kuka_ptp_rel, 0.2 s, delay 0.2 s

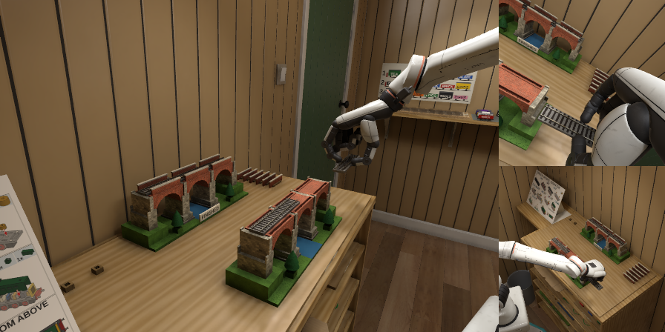R joints 24 -2 111 23 62 -77, 564 -72 145, -2 13 -99, 94 34 3, 12, tips 24 42 155, 25 88 157, 9 63 90, -14 59 80, -31 59 73. Torso joints 423. Base. Camera 72 667 417, 74 -59 -32, -62 -78 2

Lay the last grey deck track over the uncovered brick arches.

PTP_REL {A1 -7.21, A2 -3.03, A3 2.68, A4 -1.79, A5 -4.45, A6 9.16}
GRIP(0.0)
SET_ring({ring_x -0.9, ring_y 1.4, ring_z -0.9})
